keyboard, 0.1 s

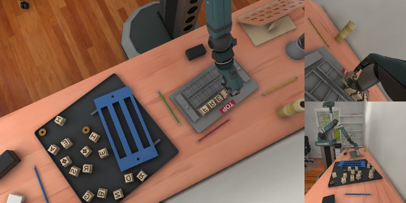R 296 1011 301, -4 98 -18, 58 -12 -80, 11, tips 16 29 124, 15 67 125, 6 44 70. Base. Camera 1849, 0 97 24, 100 0 0

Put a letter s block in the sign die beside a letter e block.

> f4 x11
